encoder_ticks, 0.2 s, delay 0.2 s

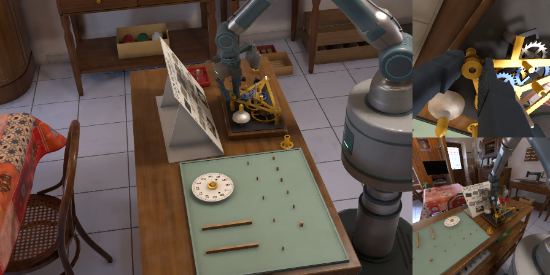R joints 11 39 101 -6 46 -127, 558 -125 97, -9 -5 -99, -86 -49 11, 23. Torso joints 165. Base. Camera 554 1607 1242, 5 -79 -61, -100 -3 -5
2178,2487,3192,1983,2566,603,23,165,0,0,2048

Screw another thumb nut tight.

2194,2492,3180,2064,2588,1117,0,165,0,0,2048
